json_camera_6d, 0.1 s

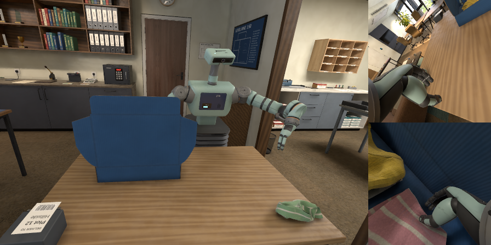R -318 227 889, -7 88 47, 12 48 -87, 23, tips 12 22 104, 18 57 106, 3 57 105. L 484 119 878, -5 94 35, 61 -25 76, 34, tips 13 -16 105, 18 -63 105, 4 -63 105. Base. Camera 566, 5 -94 -35
{"right": {"position": [-0.318, 0.227, 0.889], "rotation": [0.990, -0.002, 0.140, 0.124, 0.477, -0.870], "gripper": 0.023, "thumb": [0.012, 0.022, 0.104], "index": [0.018, 0.057, 0.106], "middle": [0.003, 0.057, 0.105]}, "left": {"position": [0.484, 0.119, 0.878], "rotation": [-0.794, -0.246, 0.555, 0.606, -0.248, 0.756], "gripper": 0.034, "thumb": [0.013, -0.016, 0.105], "index": [0.018, -0.063, 0.105], "middle": [0.004, -0.063, 0.105]}, "base": [0.000, 0.000, 0.000]}

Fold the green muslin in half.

{"right": {"position": [-0.318, 0.225, 0.885], "rotation": [0.990, -0.001, 0.140, 0.124, 0.477, -0.870], "gripper": 0.023, "thumb": [0.013, 0.022, 0.104], "index": [0.018, 0.057, 0.106], "middle": [0.003, 0.057, 0.105]}, "left": {"position": [0.484, 0.119, 0.879], "rotation": [-0.794, -0.247, 0.555, 0.606, -0.247, 0.756], "gripper": 0.034, "thumb": [0.013, -0.016, 0.105], "index": [0.018, -0.063, 0.105], "middle": [0.004, -0.063, 0.105]}, "base": [0.000, 0.000, 0.000]}
